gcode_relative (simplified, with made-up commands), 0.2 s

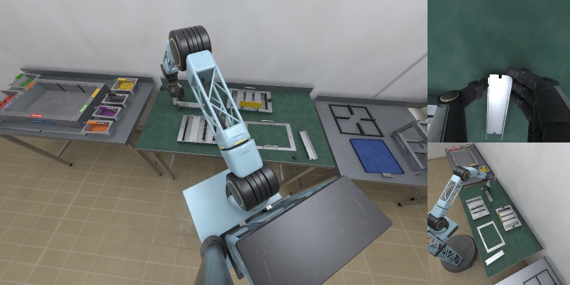R 870 50 36, 0 1 -100, 87 -50 0, 44, tips 0 -32 175, 30 23 176, 0 35 178, -30 35 178. Base. Camera 1 173 836, 46 -23 -86, -44 -90 0

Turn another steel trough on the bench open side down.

G91 G1 X0.0 Y0.0 Z0.0 A0.0 B0.0 C0.0 S29.7
M100 (thumb) 0.0 -3.1 1.0
M100 (index) 0.0 2.2 0.2
M100 (middle) 0.0 1.0 1.0
M100 (ring) 0.0 1.1 1.1
